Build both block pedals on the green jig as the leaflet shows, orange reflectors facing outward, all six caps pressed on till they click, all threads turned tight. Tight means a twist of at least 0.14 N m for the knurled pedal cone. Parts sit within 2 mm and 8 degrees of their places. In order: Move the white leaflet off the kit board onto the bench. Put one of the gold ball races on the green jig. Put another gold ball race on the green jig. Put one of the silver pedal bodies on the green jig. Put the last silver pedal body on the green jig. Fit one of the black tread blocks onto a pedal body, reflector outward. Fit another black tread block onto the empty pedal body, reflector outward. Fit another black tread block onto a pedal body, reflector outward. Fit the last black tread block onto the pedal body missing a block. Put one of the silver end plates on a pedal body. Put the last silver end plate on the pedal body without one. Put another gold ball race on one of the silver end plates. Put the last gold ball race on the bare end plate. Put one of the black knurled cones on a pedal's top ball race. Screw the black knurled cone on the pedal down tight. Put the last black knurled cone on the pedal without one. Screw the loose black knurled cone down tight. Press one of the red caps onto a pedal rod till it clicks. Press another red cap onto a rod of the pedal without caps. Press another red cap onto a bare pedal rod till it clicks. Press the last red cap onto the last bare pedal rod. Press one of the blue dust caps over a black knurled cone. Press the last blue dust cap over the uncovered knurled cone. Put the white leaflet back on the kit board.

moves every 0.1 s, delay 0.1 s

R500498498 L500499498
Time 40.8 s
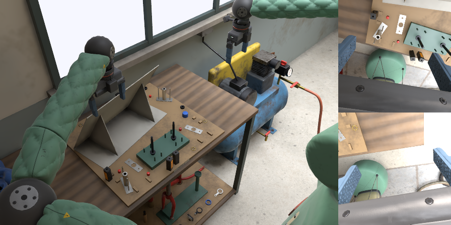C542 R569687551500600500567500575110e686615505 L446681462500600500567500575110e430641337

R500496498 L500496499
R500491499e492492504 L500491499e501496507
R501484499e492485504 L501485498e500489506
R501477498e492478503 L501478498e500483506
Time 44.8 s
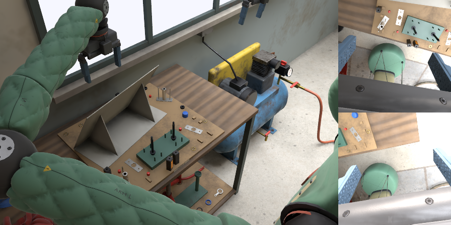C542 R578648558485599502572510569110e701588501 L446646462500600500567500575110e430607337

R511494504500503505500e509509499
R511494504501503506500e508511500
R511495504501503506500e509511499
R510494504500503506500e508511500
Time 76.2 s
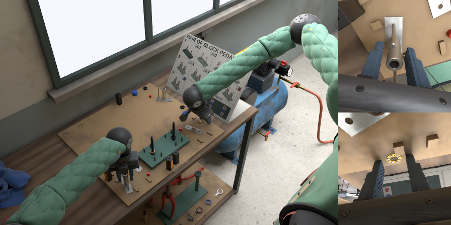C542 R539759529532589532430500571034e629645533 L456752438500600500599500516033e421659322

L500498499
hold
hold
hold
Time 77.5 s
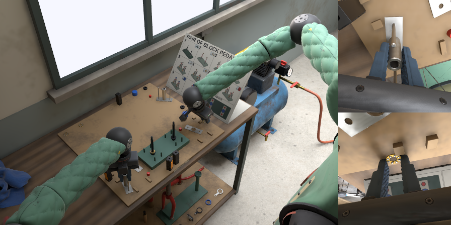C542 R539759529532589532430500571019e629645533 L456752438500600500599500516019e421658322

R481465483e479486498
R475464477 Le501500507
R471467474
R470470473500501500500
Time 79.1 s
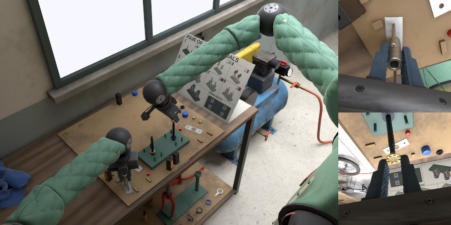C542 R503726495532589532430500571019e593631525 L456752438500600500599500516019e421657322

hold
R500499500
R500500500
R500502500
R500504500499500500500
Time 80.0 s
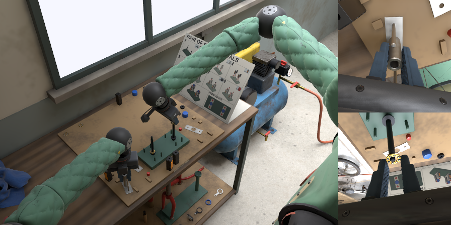C542 R502730495533589531430501572019e593633525 L456752438500600500599500516019e421657322

R501506499
R501504500
hold
hold
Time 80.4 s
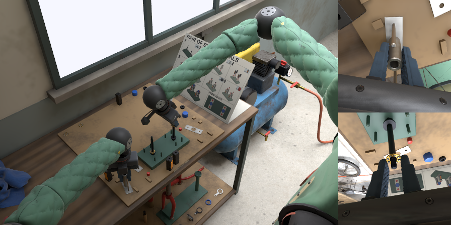C542 R502732495533589531430501571019e592634525 L456752438500600500599500516019e421657322

hold
R501510500
R500520500
R500525501
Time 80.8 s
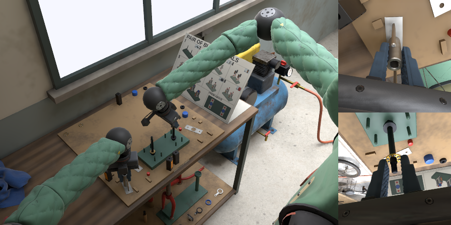C542 R502736495533589531430501572019e591636525 L456752438500600500599500516019e421657322

R501523500
R501524500e489517497
R501524500e490515497
R501517500
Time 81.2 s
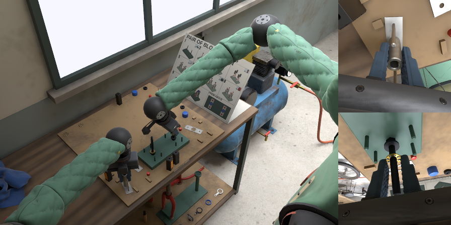C542 R502746495533589531430501571019e589642525 L456752438500600500599500516019e421657322

R501510501
R500502500
R501501500501500500510
hold
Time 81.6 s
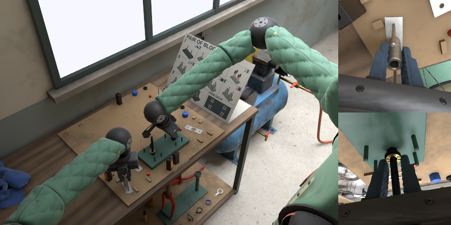C542 R502750495533589531430501572019e588644524 L456752438500600500599500516019e421658322

hold
hold
R501496500500500501500 L501496500
R502481500500502502500 L503483503500499500500
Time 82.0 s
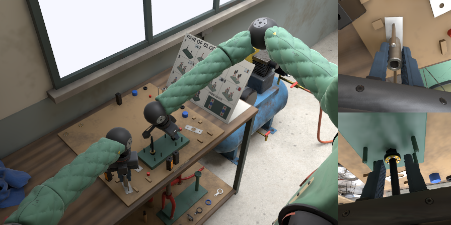C542 R502751495533589532430500572029e588644524 L456752438500600500599500516019e421658322

R504464502499503503503 L506469509500497501500
R512455509499505505500e524482507 L513461520500494501500
R519454518499507506500e535479509 L520461531500491500500
R525458528498508507500 L526462537500489500500
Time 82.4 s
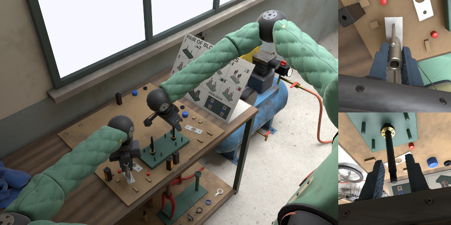C542 R505736498529591529435497576032e595639527 L459739444500600500597500523019e421653326

R526467534497508507500 L528467535500489500500
R523472541497509507500 L529466533500489500500
R519477544497510507500e541498505 L529466532500489500500
R511481548497510508500e532500503 L527468532500490500500
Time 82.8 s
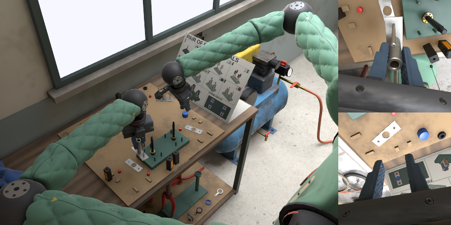C542 R515723514523595521445494583032e617633531 L471725459500600500592500539019e424647341

R502486550498510508500e519505502 L524473531500492500500
R492492552497510507500e504508501 L517488524501494500500
R485496551497510507500e492510501 L509502515501497500500
R477500550497510507500e484511500 L503505506
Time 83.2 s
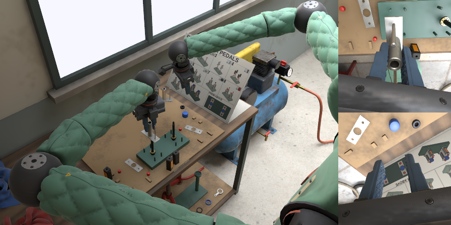C542 R514718536515598513459494591032e629633532 L479718472500600500587500549019e429643356

R473504547497510507500
R471511543497510506500
R468515541497510506500e460522498
R467522535497509506500e457525496
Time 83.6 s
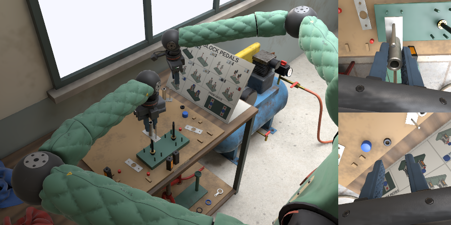C542 R500723559506600505476497597032e619639532 L480718473500600500587500549019e430644358

R468527528497507505500e454527494
R475530519498506504500e460528494 Le502505505
R482524511499504503500e468523494
R492513503500502502500
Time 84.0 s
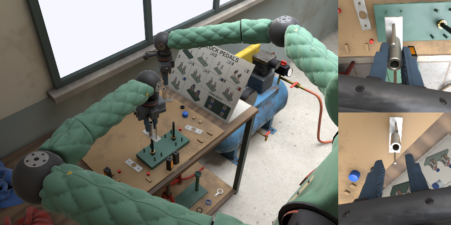C542 R490733568501600500485500599032e609646530 L480719473500600500587500549019e430644358

R498504499
hold
hold
R499499498
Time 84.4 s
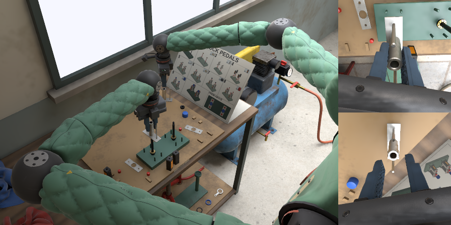C542 R489736569500600500486500599032e607648530 L480718473500600500587500549019e430643358

hold
R499499498
hold
R500498497
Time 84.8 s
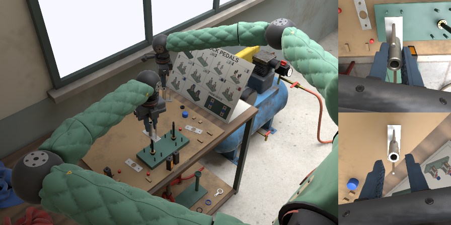C542 R488736569500600501485500599032e606648530 L480719473500600500587500549019e430643358

hold
hold
R500498499
R501500499 L500499499
R502503499 L500501498
